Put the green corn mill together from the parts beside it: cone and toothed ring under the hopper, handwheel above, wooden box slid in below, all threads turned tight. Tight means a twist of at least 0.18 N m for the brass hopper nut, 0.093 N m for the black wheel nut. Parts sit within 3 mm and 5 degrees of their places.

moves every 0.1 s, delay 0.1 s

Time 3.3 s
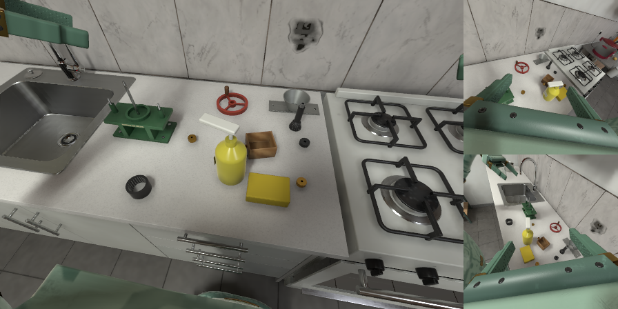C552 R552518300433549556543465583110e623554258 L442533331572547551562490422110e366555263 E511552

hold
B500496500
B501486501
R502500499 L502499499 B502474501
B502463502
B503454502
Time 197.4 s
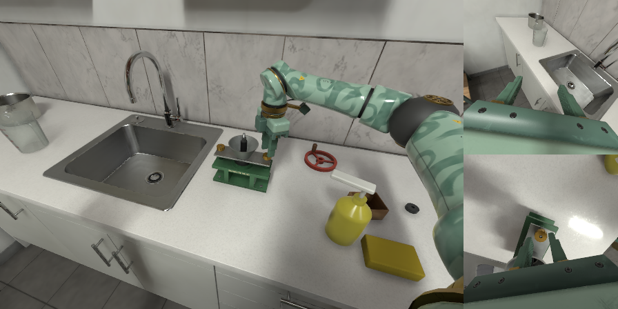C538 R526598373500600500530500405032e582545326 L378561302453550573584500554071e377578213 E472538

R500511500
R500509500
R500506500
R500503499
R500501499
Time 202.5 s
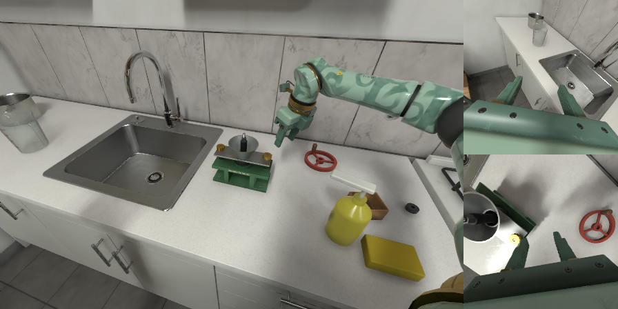C538 R544595384485596523582500557050e600543316 L378561302453550573584500554071e377578212 E472538

R536504521515501510500
R535503521515501510500
R535503521515501510500
R536504521515501510500
R536506520515501510500
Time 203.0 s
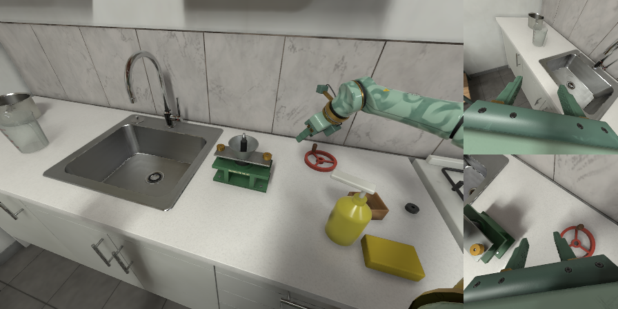C538 R564598396468582548583500555050e612546304 L378561302453550573584500554071e377578212 E472538

R534512520514501509500
R533518519513501509500
R532521518512501508500
R532522517512501507500
R525517513509501505500
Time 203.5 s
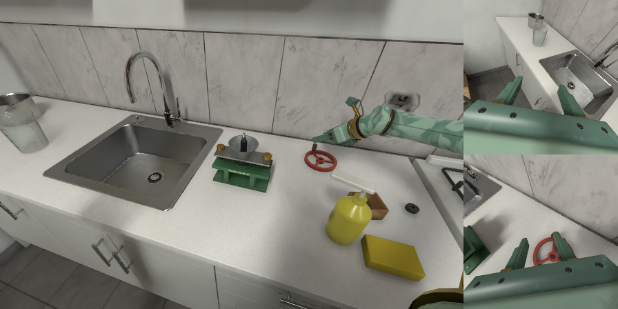C538 R582607406457562566584500554050e614549302 L378561302453550573584500554071e377578212 E472538

R515511508506501503500
R506505503503500502500
R501501501501500501500
hold
hold
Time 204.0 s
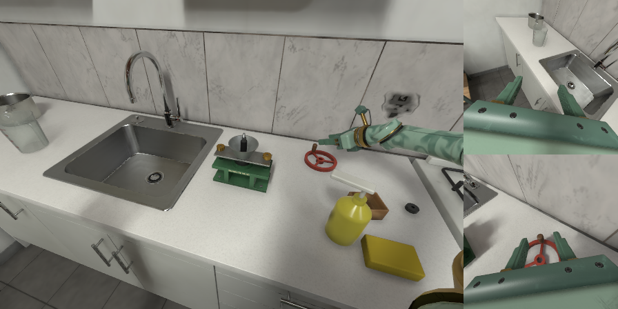C538 R587610409456556570585500553050e613552303 L378561302453550573584500554071e377578212 E472538

R499500499
hold
R499502500
R497505502
R494509505
R492514508
R491517510
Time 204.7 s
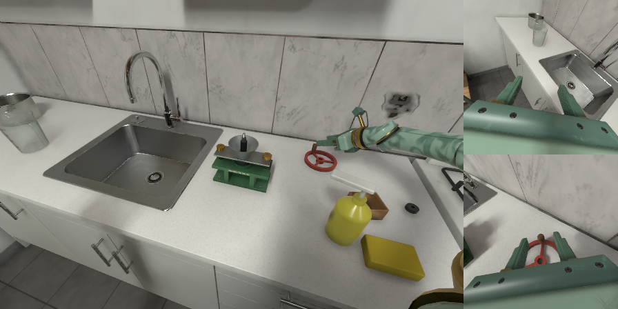C538 R584613410456556570585500553050e610555306 L378561302453550573584500554071e377578213 E472538

R491517511
R492516511
R494515510
R495512508
R497507505
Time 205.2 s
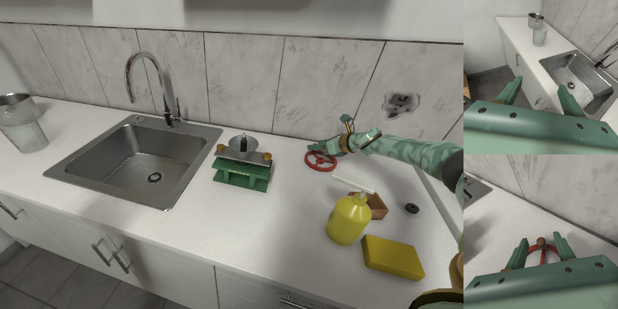C538 R580623416456556570584500554050e601563312 L378561302453550573584500554071e377578212 E472538

R499503502
R499501500
R500500500
hold
hold
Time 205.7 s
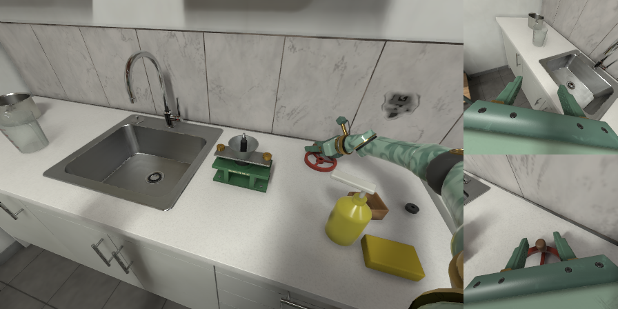C538 R580624417456556570585500553050e600564313 L378561302453550573584500554071e377578213 E472538

R500499499500500500460
R500499499500500500460
R500499500500500500460
R500500500
hold
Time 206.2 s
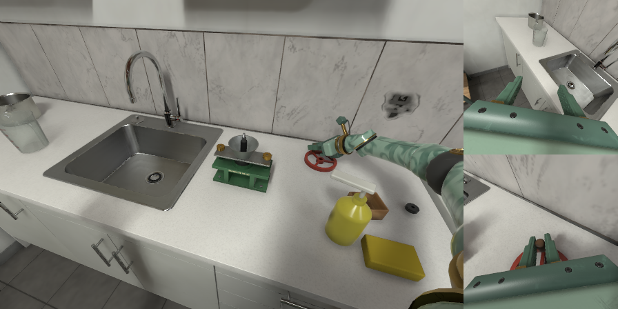C538 R580624417456556570585500553017e600564313 L378561302453550573584500554071e377578213 E472538

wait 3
R500490500
R501480500
R501475500
R500477499
R500485499
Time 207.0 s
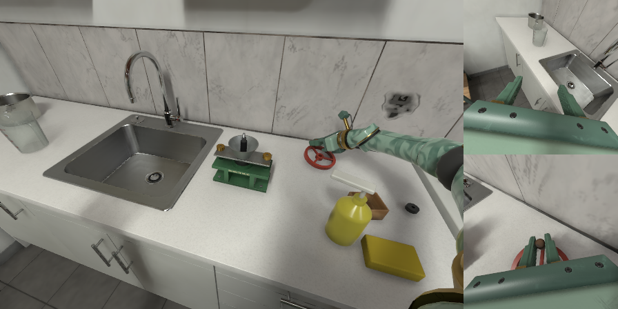C538 R580616417456556570585500553017e603558311 L378561302453550573584500554071e377578212 E472538

hold
hold
hold
R498501501
R497504504
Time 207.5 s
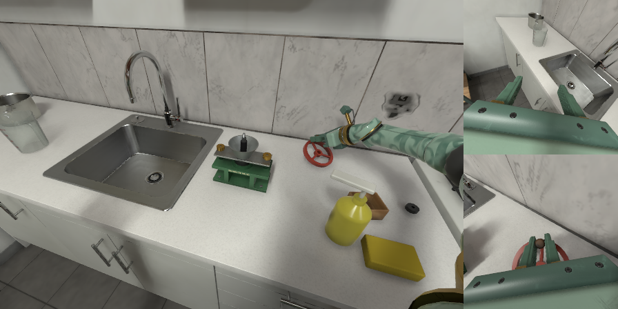C538 R579615418456557570585500553017e603558311 L378561302453550573584500554071e377578213 E472538

R496508506
R495510507
R495512507
R496512507
R496511506
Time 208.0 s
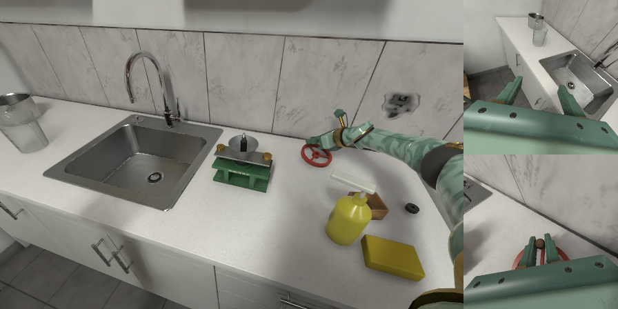C538 R577620422456557570584500554017e596563316 L378561302453550573584500554071e377578212 E472538

R497509504
R498507502
R499505502500500500515
hold
hold
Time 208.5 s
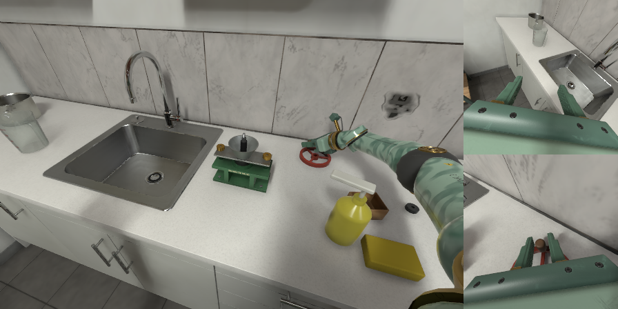C538 R576624423456557569584500554032e590567318 L378561302453550573584500554071e377578212 E472538

hold
R501499499
R503495495
R505491491
R509485487
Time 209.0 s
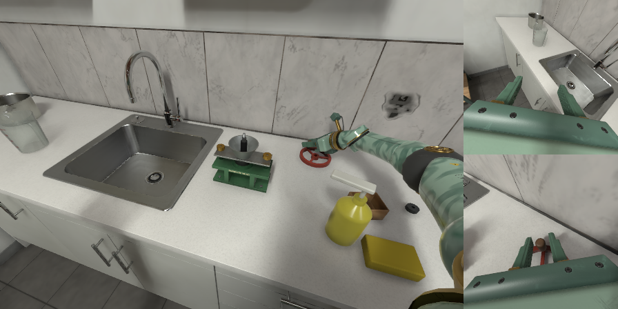C538 R577623422456557570585500553032e592566317 L378561302453550573584500554071e377578212 E472538

R512482483
R519485482498501499500
R525489483496502497500
R529493484494503497500
R530495485494503497500
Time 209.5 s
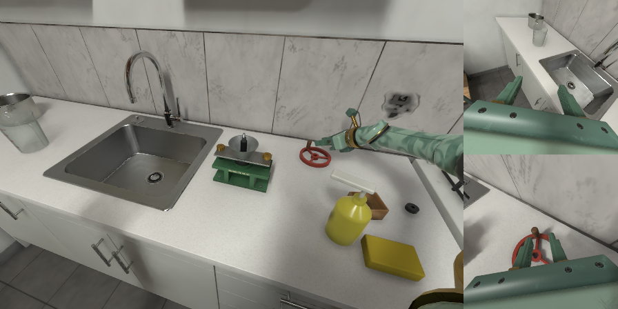C538 R588616412460562568586500551032e608555308 L378561302453550573584500554071e377578212 E472538

R525496488495502497500
R518497492496502498500
R509499495
hold
hold
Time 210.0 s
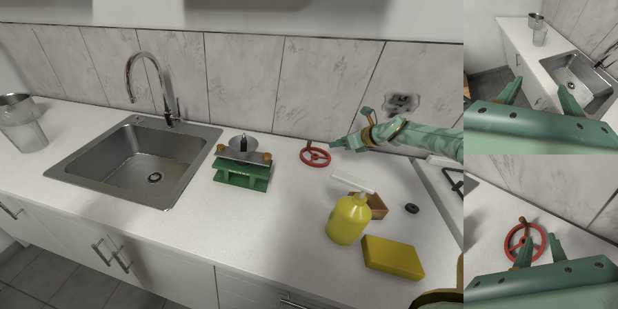C538 R597615408464567565588500548032e611552305 L378561302453550573584500554071e377578213 E472538

R500499500
R500500501
R499505502
R497511504
R496518508
R495523511
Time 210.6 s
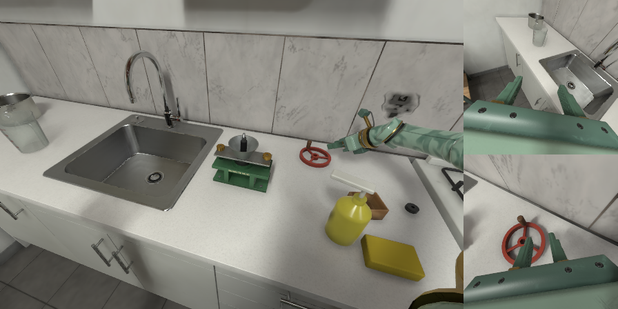C538 R596619411464567565588500548032e607556308 L378561302453550573584500554071e377578213 E472538

R494523512
R494520511
R496515507
R498508504
R499504502
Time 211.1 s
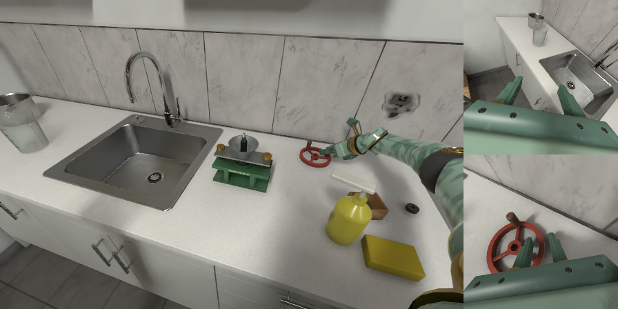C538 R593629416464567565588500548032e597565315 L378561302453550573584500554071e377578212 E472538

hold
hold
hold
R500499500500500500468
hold
hold
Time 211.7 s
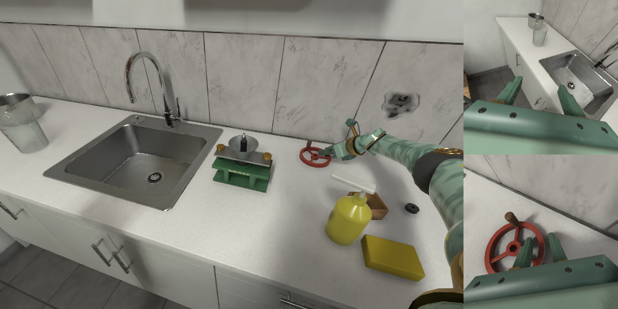C538 R593629416464567565588500548010e596565315 L378561302453550573584500554071e377578213 E472538

hold
hold
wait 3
R500490499
R500480499
R500474499
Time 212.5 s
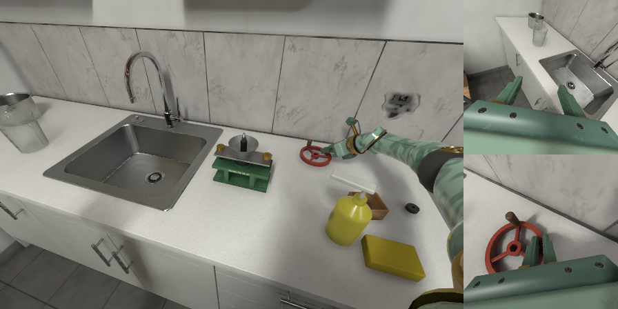C538 R593627416465567565588500548010e597564314 L378561302453550573584501554071e377578212 E472538

R500475498
R500485498e507488498
R500494499
R500498500500500500500
hold
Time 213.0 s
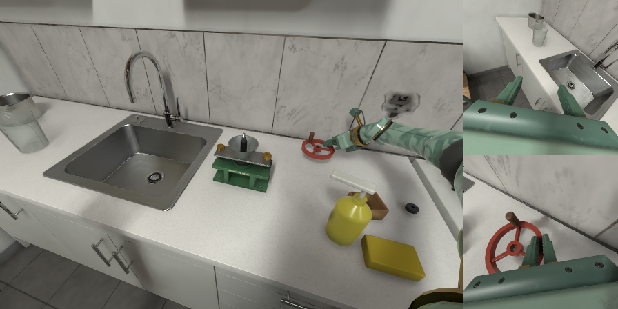C538 R593619416465567565588499548010e602557313 L378561302453550573584501554071e377578212 E472538

R500498499500500501500
hold
hold
R497492498
R493483497500499501500
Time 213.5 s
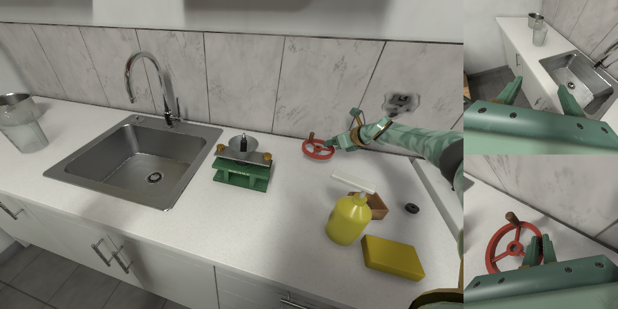C538 R593619416464567565588500548010e602557313 L378561302453550573584501554071e377578212 E472538

R488471495
R485462494500499501500
R482456493500498501500
R481454492
R481453493500499501500
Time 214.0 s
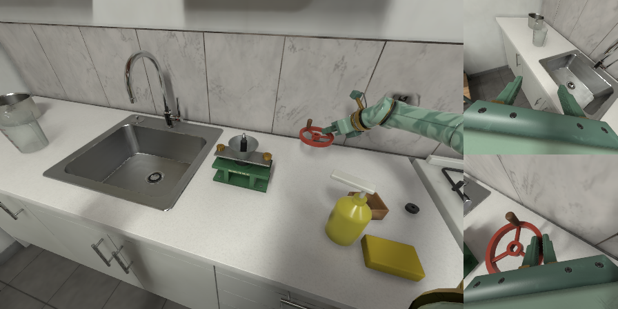C538 R584598413463567564586500550010e610547306 L378561302453550573584501554071e377578212 E472538

R481452493500498501500
R480453493
R480454492500499501500
R477459491500498501500
R473466490500497501500
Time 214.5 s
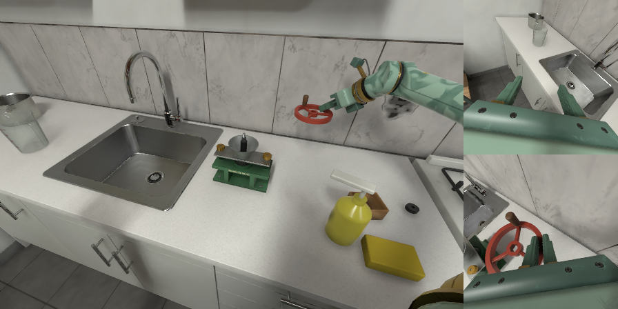C538 R575576409461567563585500552010e612543304 L378561302453550573584501554071e377578212 E472538

R465477488500497501500
R459488486500497501500
R455495484500496501500
R454498483500495501500
R454500483500495501500e495497507
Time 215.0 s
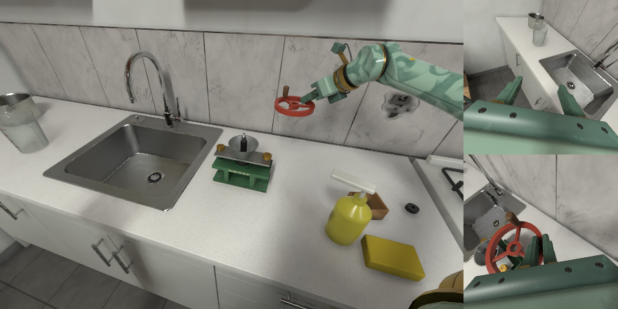C538 R551568401457567561581500558010e611541306 L378561302453550573584501554071e377578212 E472538

R454502483500496501500e492495509
R455506483500496501500
R455510483500496501500
R458513484499496501500
R461513485499497501500
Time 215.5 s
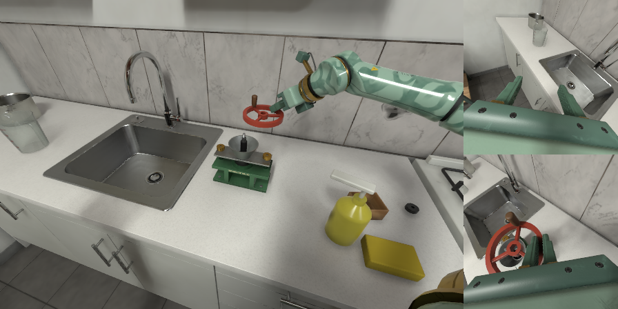C538 R526573392452567557577501564010e605540311 L378561302453550573584501554071e377578212 E472538

R471510489500498500500
R482506492500498500500
R492502495
R498499498
hold
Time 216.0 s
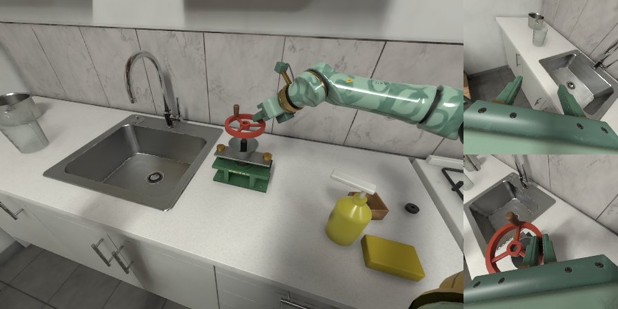C538 R517577389451567556575500566010e602541314 L378561302453550573584500554071e377578212 E472538

hold
R500501500
R500505500
R500509500
R500511500
R499511500
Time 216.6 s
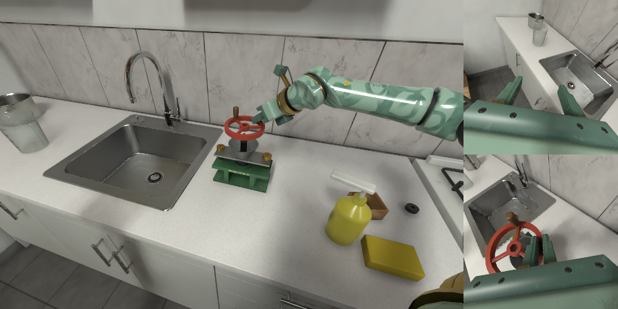C538 R517579389451567556575501566010e601542315 L378561302453550573584500554071e377578212 E472538

R500510499499500500500
R501508499
R500504499
R500501499
hold
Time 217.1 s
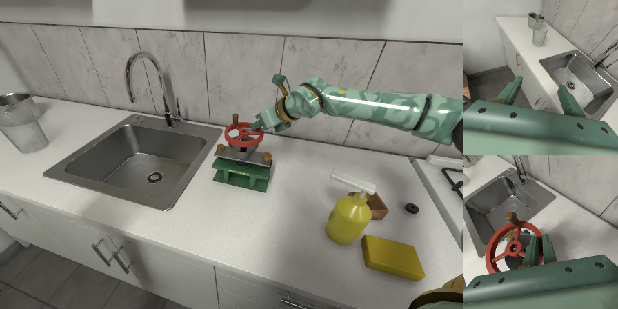C538 R516585390451567555575501566010e601543315 L378561302453550573584500554071e377578212 E472538

hold
R501499499
R501500499
R500501499
R500502499
R500502499
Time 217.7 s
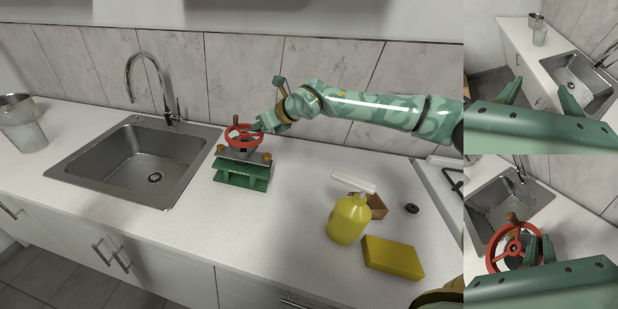C538 R517586390451567555575501566010e601544315 L378561302453550573584500554071e377578212 E472538

R501501499
hold
R501499499500501501500
R501499499
R499499500500499500500
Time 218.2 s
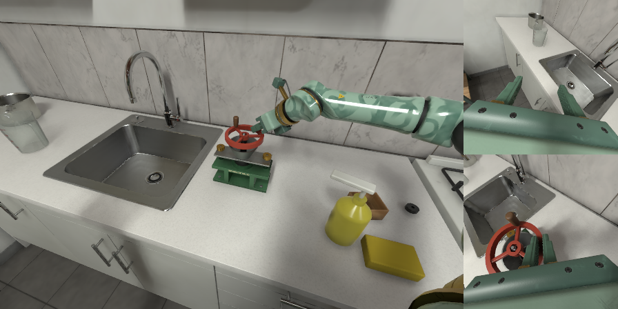C538 R517587389451567556576501565010e601544315 L378561302453550573584500554071e377578212 E472538

R498499500500497500500
R499499499500499501500e499496501
R501499498500503501500
R500499498500501500500
R499499499500497500500
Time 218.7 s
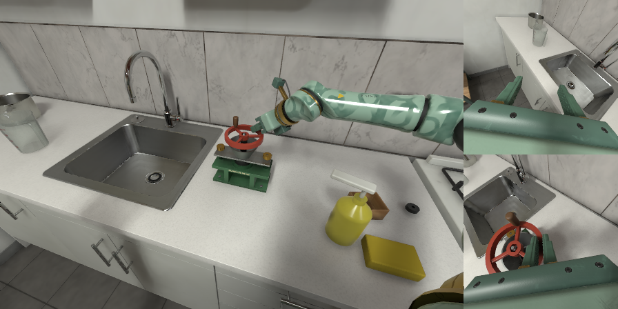C538 R517587389451567556576501565010e601542315 L378561302453550573584500554071e377578213 E472538

R501499499500499501500
R503499498500503501500
R501500498
R499502500500499500500
R499503500
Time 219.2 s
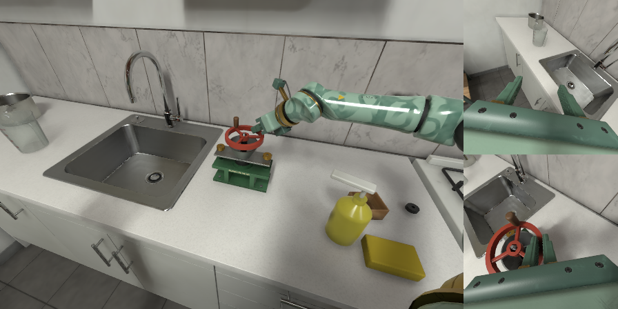C538 R517588389451567556576501565010e601543315 L378561302453550573584500554071e377578213 E472538

R500503499
R500503499
R500502499
hold
hold
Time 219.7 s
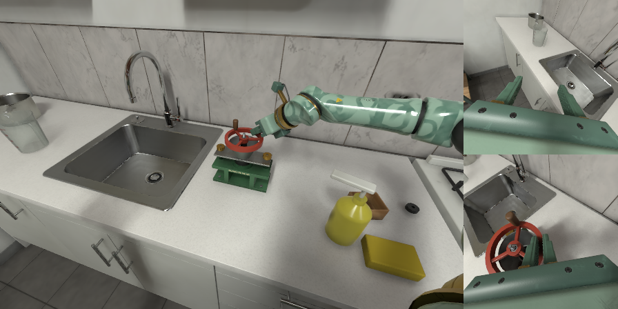C538 R517589389451567556575501566010e601543315 L378561302453550573584500554071e377578213 E472538

R500501500500500500516
hold
hold
hold
R501498499
R503494497
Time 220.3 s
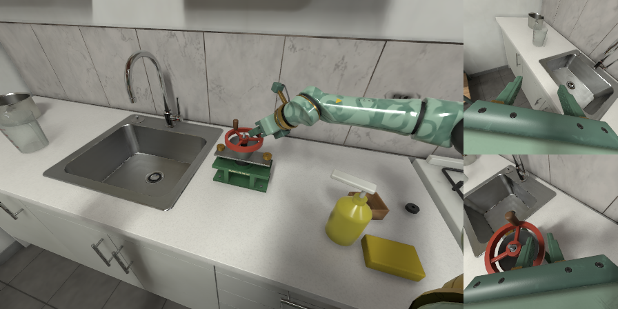C538 R517590389451567556575501566026e601543315 L378561302453550573584500554071e377578213 E472538

R505488494
R508480490
R510475488
R509479489
R506486493
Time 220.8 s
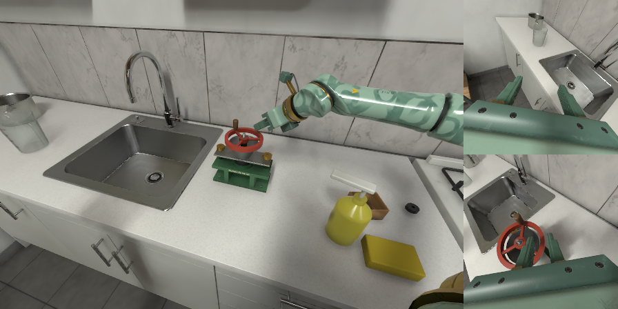C538 R521580385451567556575501566026e606541311 L378561302453550573584500554071e377578213 E472538

R503493497
hold
R500499499
hold
R501500499500500500529
R508501497499500499500
R517501494497500498500
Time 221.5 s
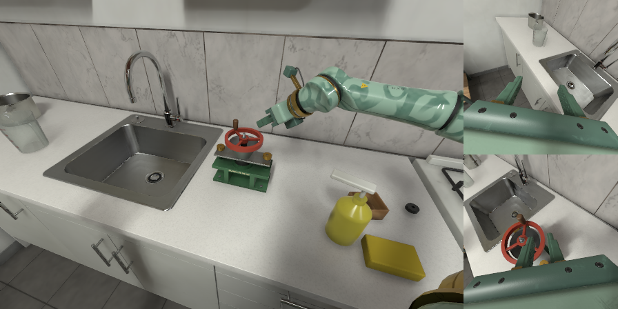C538 R522578384451567555575501566052e608541309 L378561302453550573584500554071e377578213 E472538

R530501490495501496500
R541503486493502495500
R547503484492502494500
R550503483492501494500
R551504482492501493500
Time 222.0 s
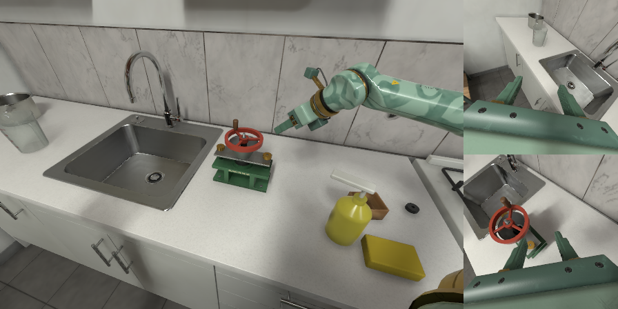C538 R542579377458577548577502564055e617542298 L378561302453550573584500554071e377578213 E472538

R551503482491502493500
R551502483491502493500
R550502483491502493500
R551501482490502493500
R552501482490502492500e508503484
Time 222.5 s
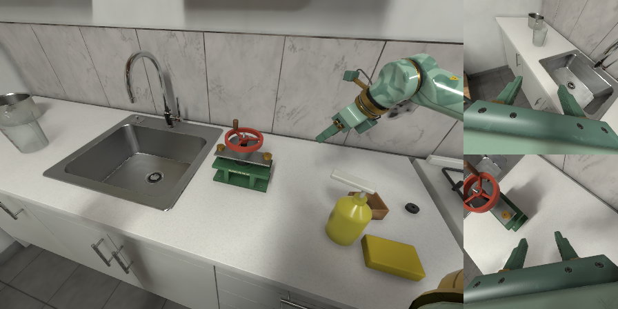C538 R570581367470588536579502561055e624544285 L378561302453550573584500554071e377578213 E472538

R551501482491502492500e506504486
R551502482491502493500
R550504483491503493500
R548507483491502493500
R543516485492502493500
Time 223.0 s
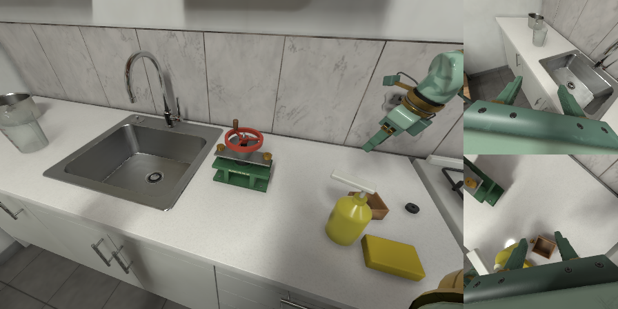C538 R595582359481596523582502558055e627544278 L378561302453550573584500554071e377578213 E472538

R540525486493502494500
R537532487493501495500e502502493
R536536487494501495500e502504494
R534536489495501495500e501502496
R534536488495502495500e501502498
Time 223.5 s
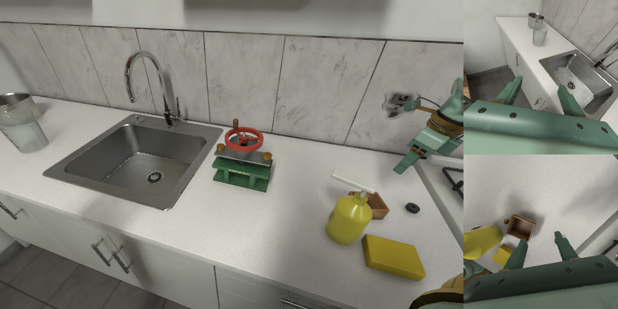C538 R619599350492599509583501555055e628544273 L378561302453550573584500554071e377578213 E472538

R533535488495502495500
R531532489495501496500
R523525491496500497500
R514515495498500498500
R506507498
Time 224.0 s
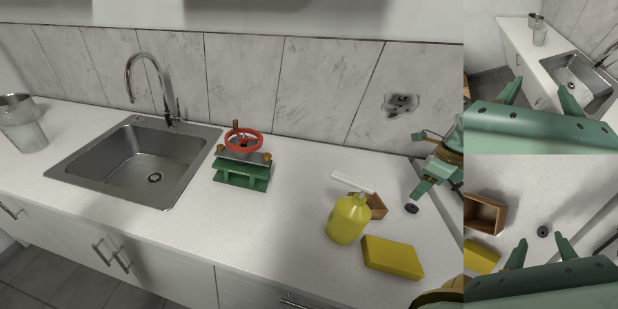C538 R633615345499600501584501554055e628545274 L378561302453550573584501554071e377579212 E472538

R502501499
hold
hold
R500502500
R500506499
